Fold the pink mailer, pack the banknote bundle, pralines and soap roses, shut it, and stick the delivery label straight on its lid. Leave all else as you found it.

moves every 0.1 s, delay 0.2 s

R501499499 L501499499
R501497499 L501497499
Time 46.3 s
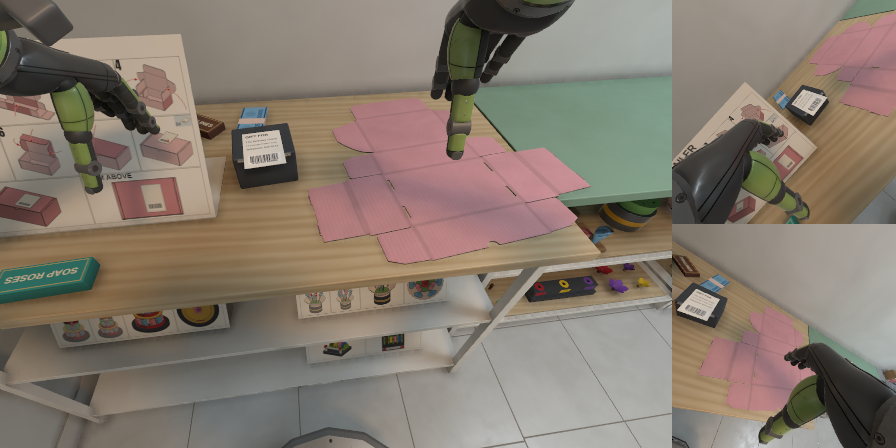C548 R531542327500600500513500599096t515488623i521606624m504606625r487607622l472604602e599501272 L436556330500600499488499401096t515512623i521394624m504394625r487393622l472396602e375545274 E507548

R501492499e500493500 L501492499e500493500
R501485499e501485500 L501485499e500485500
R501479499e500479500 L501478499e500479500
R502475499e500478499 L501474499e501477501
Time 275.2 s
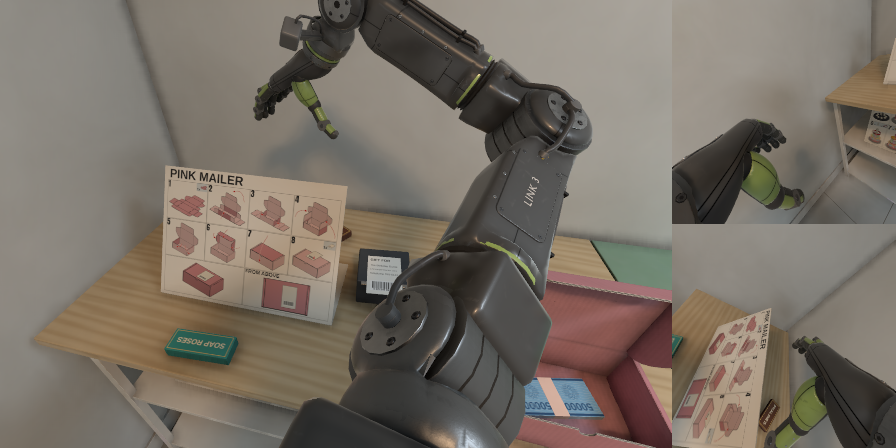C537 R483552388503600504417500556096t515464607i521630607m504630609r487629606l470622588e563536342 L382612234498592539579526444073t515497624i521409625m504409625r487409621l472408608e412548130 E434537

R521510519501503501500m500494504
R529514527501503501500t500503503i500494504m500496504r500495503
R534517533501504500500t500503502m500496504l500501499
R536518535500504500500t500503502
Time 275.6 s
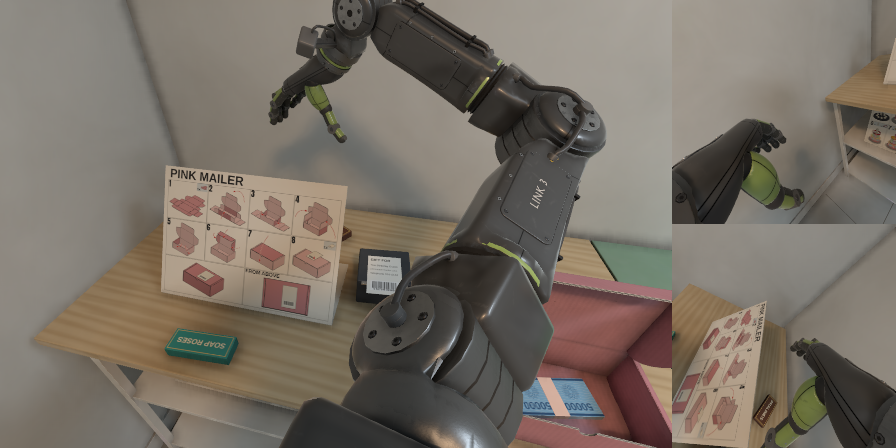C537 R490555394502600505419499558096t515469611i521624612m504624613r487624610l472616593e566536341 L382612234498592539579526444073t515497624i521409625m504409625r487409621l472408608e412548130 E434537

R536519535500504500500t500503502i500499501
R535519535501504500500i500499500m500498500
R534520534501504500500t500498499i500501500m501500500r500501500
R531525532501504500500t500504502i500498501m500498501r500500501
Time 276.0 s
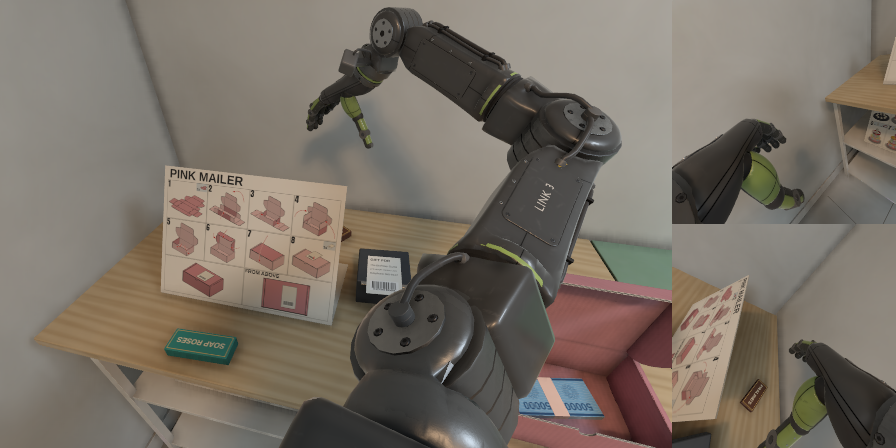C537 R505564410502600504422499563096t515473614i521620615m504621617r487621612l472616593e569538338 L382612234498592539578526444073t515497624i521409625m504409625r487409621l472408608e412548130 E434537

R526533528501504500500t500512505i500494503m500497501
R518541522501503500500t500500499i500500501m500501500
R511546516501503500500t500497498i500502499m500502499
R505550511t500494497
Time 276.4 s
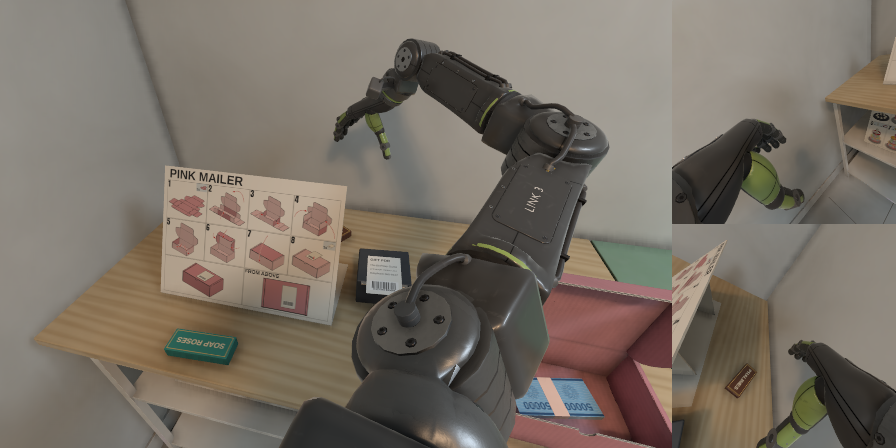C537 R518577423502600505426498567096t515479617i521616617m504618617r487621613l472616593e568542340 L382612234498592539578526444073t515497624i521409625m504409625r487409621l472408608e412548130 E434537

R501552507501502500500
R500553506
R500553506500502500500
R499552506500502500500
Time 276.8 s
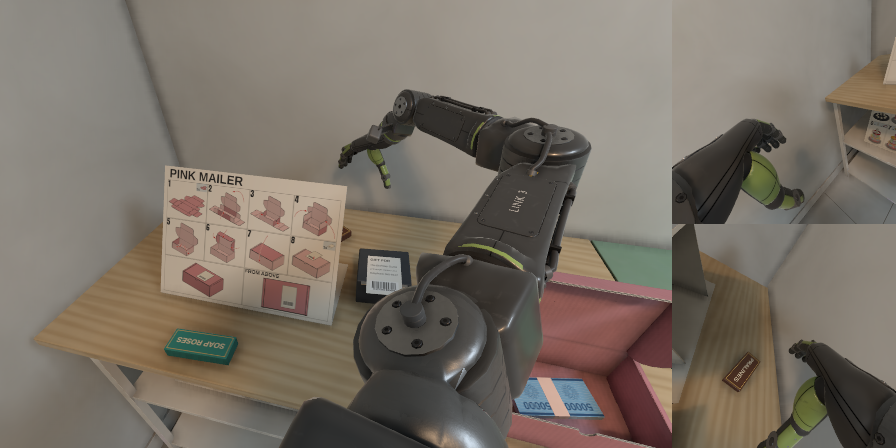C537 R520600428502600505428498569096t515474614i521619615m504621616r487621613l472616593e567546341 L382612234498592539579526444073t515497624i521409625m504409625r487409621l472408608e412548130 E434537

R496550506501502500500
R487544505
R477534504
R468522503500501500500
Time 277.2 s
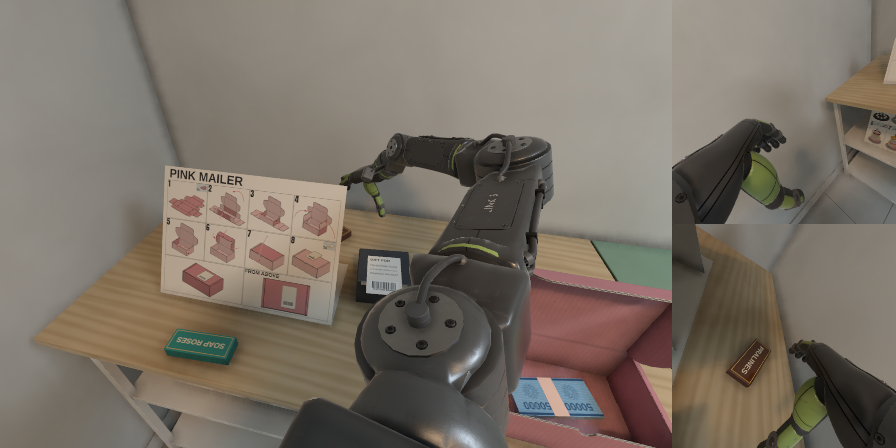C537 R519623431502600505430497571096t515474614i521619615m504621616r487621613l472616593e562551345 L382612234498592539579526444073t515497624i521409625m504409625r487409621l472408608e412548130 E434537

R464512502
R464507501
R471503500
R485501499
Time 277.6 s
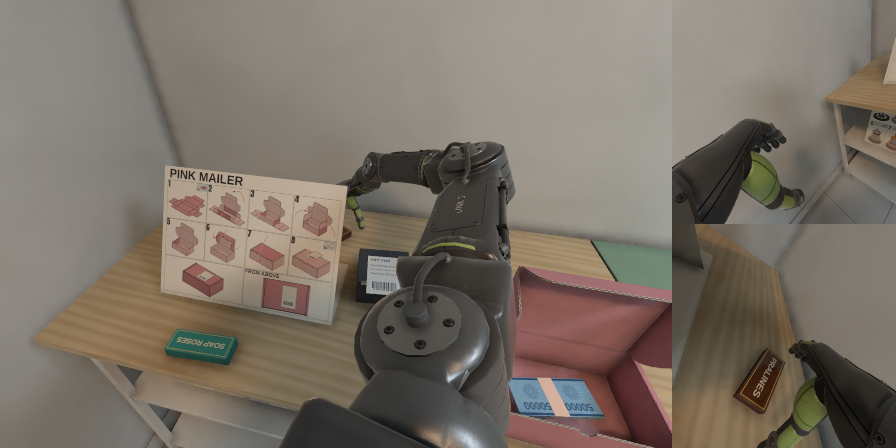C537 R505632433502600505430497572096t515474614i521619615m504621616r487621613l472616593e553556351 L382612234498592539579526444073t515497624i521409625m504409625r487409621l472408608e412548130 E434537

hold
hold
hold
hold
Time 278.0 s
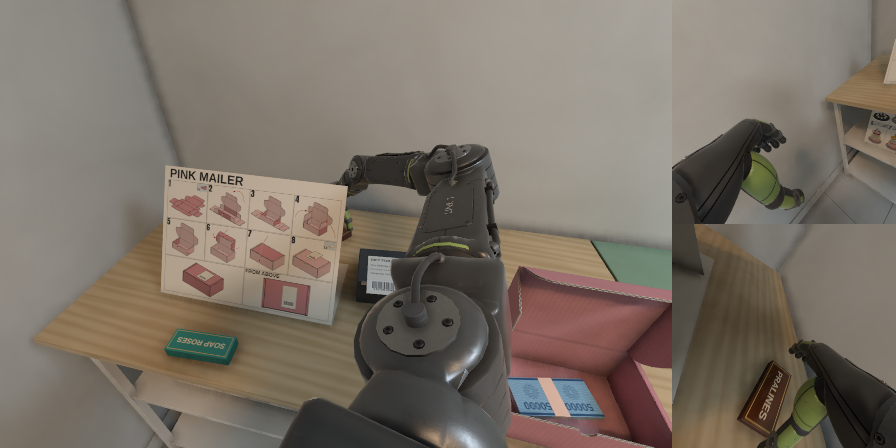C537 R499633433502600505430497572096t515474614i521619615m504621616r487621613l472616593e548557353 L382612234498592539579526444073t515497624i521409625m504409625r487409621l472408608e412548130 E434537

R501506500
R501513501
R500516500
R500515499
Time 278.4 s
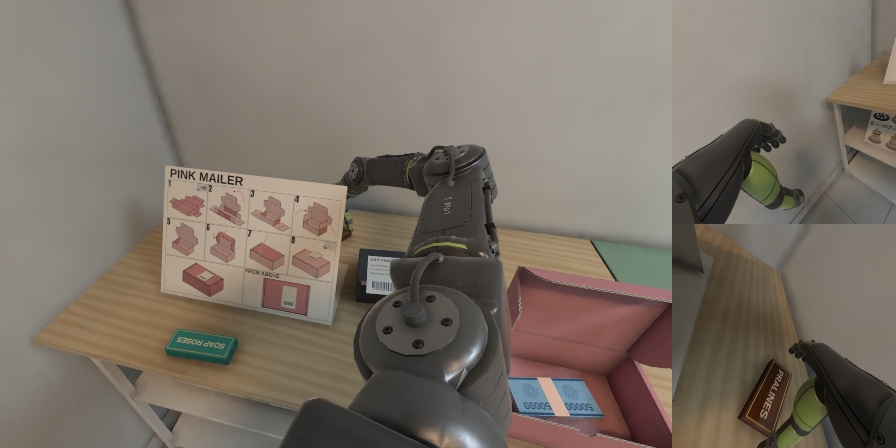C537 R500636434502600505430497572096t515474614i521619615m504621616r487621613l472616593e548558353 L382612234498592539579526444073t515497624i521409625m504409625r487409621l472408608e412548130 E434537

R501513499
R500511499
R501506499
hold
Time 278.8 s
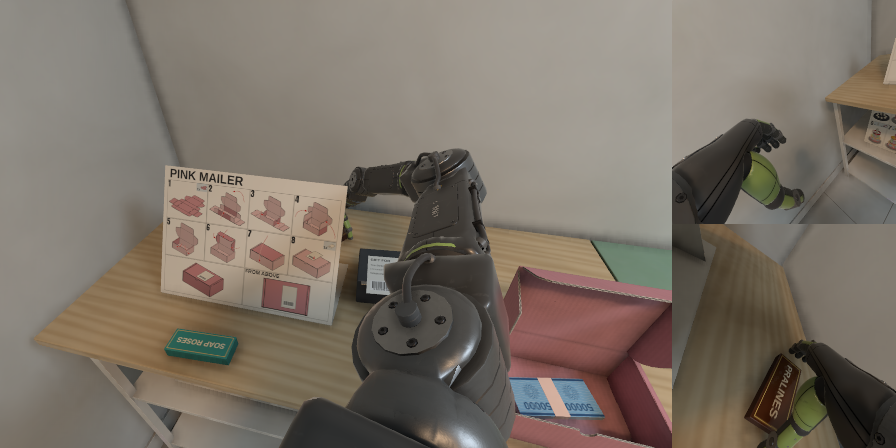C537 R499642434502600505430497572096t515474614i521619615m504621616r487621613l472616593e544560354 L382612234498592539579526444073t515497624i521409625m504409625r487409621l472408608e412548130 E434537

hold
Rt500503502i500495503m500494504r500493504l500494505
Rt500512507i500489507m500488507r500487508l500489509
Ri500490507m500488507l500489508
Rt500509505i500490506m500489505r500489505l500492505
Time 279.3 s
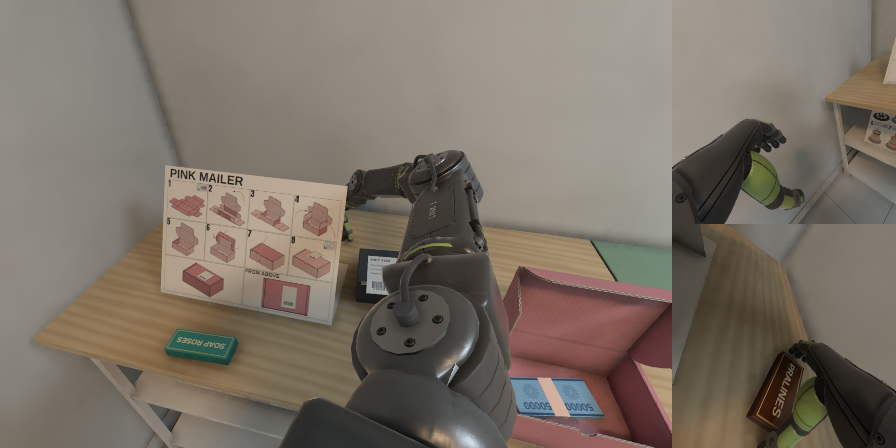C537 R500644434502600506430497572096t515474615i521619616m504620617r487619614l472615594e543561354 L382612234498592539579526444073t515497624i521409625m504409625r487409621l472408608e412548130 E434537

Rt500504503i500495503m500496503r500495502
Rt500494497i500498501m500502500r500497501l500499501
Rt500511502i500490503m500498500
R500500498t501531505i500481505m500492500r500497501
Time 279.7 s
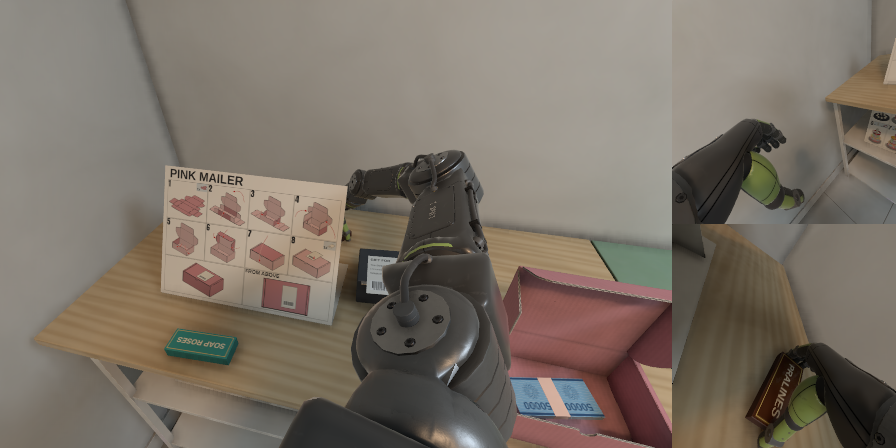C537 R500643434502600506430497572096t515483621i521610622m504607624r487606621l472603603e543561354 L382612234498592539579526444073t515497624i521409625m504409625r487409621l472408608e412548130 E434537

Rt503547506i499475505m500487501r500496501
Rt503545507r500495501
R499501499t502550505i499468507m500481502l500495503
Rt500549501m500480502r500494501
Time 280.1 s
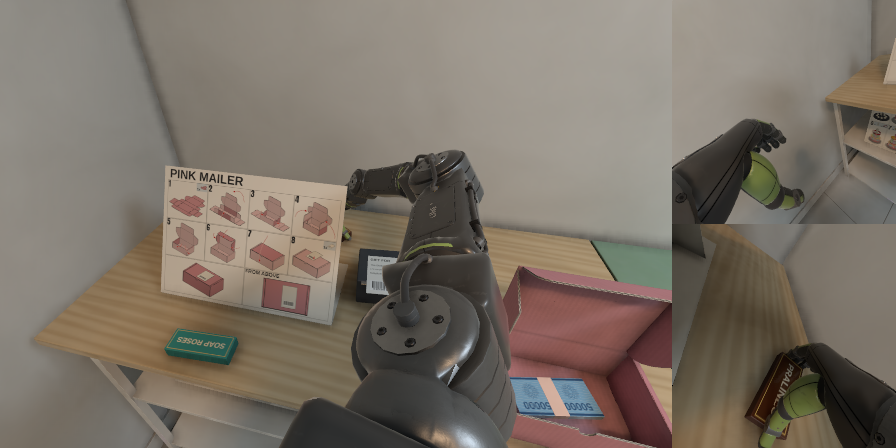C537 R500643434502600505430497572096t515483619i521609623m504607624r487606622l472603603e543561355 L382612234498592539579526444073t515497624i521409625m504409625r487409621l472408608e412548130 E434537

Ri500466506r501493501
Rt499548501m501482501
hold
R501499498
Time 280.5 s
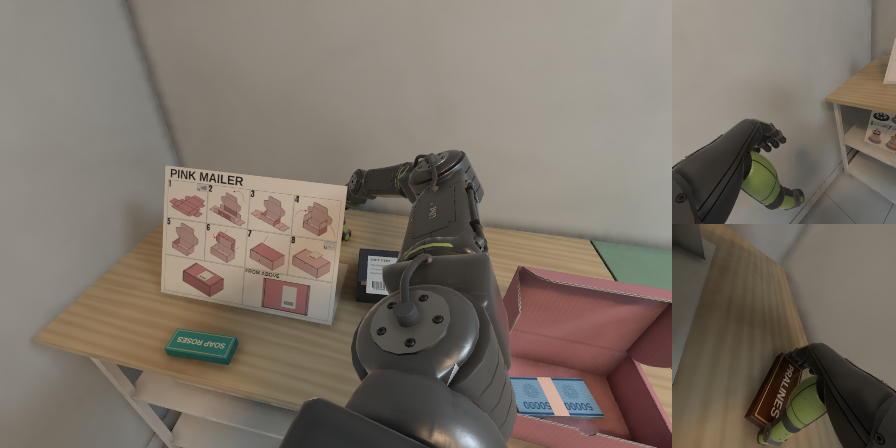C537 R499643434501600506430496572096t516486622i520609623m503605625r487605622l472598606e543561355 L382612234498592539579526444073t515497624i521409625m504409625r487409621l472408608e412548130 E434537

R504491498
R510481498t498548501i500467506r500493502
R524479497t497540502i500472506m501484501r500493502
R536482494t496531503i500476506m501487501r500495501
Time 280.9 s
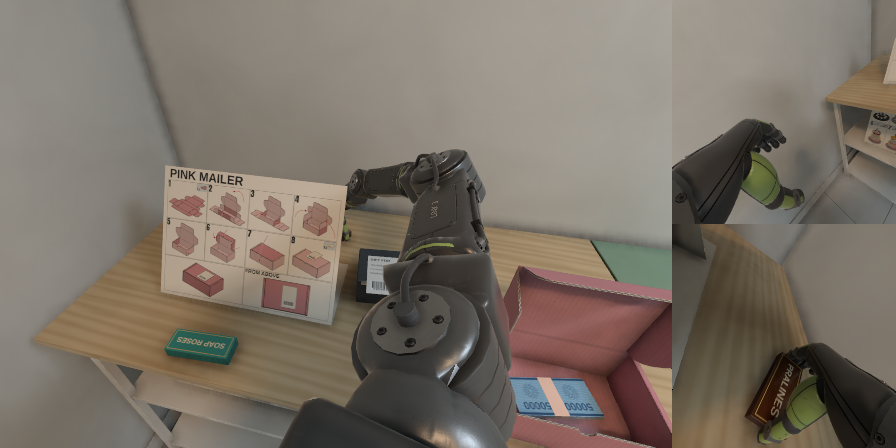C537 R500642434501600506430497572096t516487622i521609623m504606625r488606621l472598606e545560354 L382612234498592539579526444073t515497624i521409625m504409625r487409621l472408608e412548130 E434537

R542483492t496521503i500481505m501489501r500496501
R539480493t497517503i500483505m500490501
R528469494500499500500t497516502m500489501
R517457494t497515502
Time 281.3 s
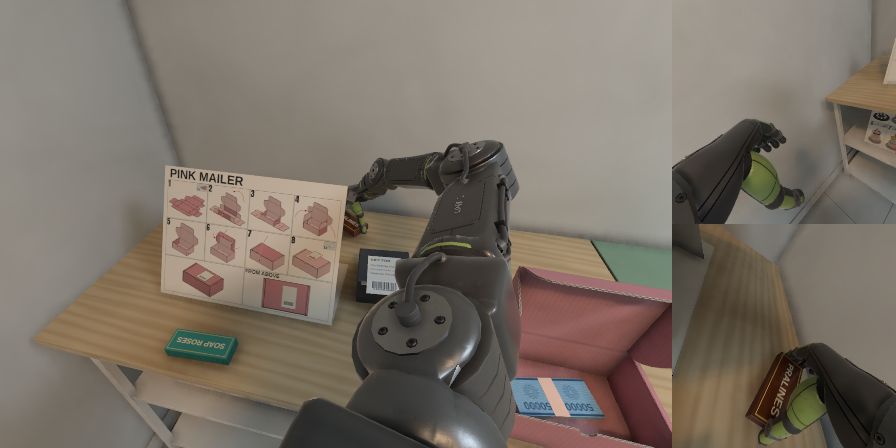C537 R514635432502600506430497572096t515486622i521610622m504607625r488607621l472598606e555554350 L382612234498592539579526444073t515497624i521409625m504409625r487409621l472408608e412548130 E434537

R508449494500499500500i500483505
R501447494500498500500t497513502r501497501
R498446495t497512502i500483505
R498446495500499500500i500484505e508492493
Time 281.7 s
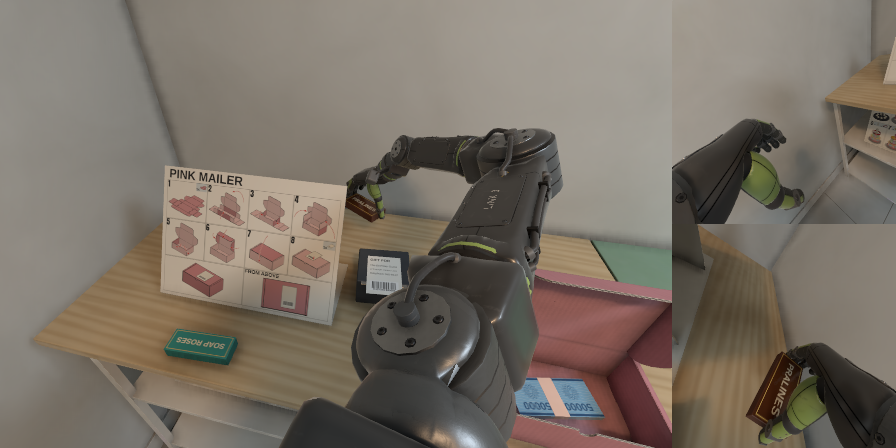C537 R522618429502600506429497571096t515487622i521611622m504608625r487607621l472598606e564547344 L382612234498592539578526444073t515497624i521409625m504409625r487409621l472408608e412548130 E434537

R498446495500498500500t498512502e505493495
R499446495i499484505r500497501
R498447494499499500500
R497447493500498500500
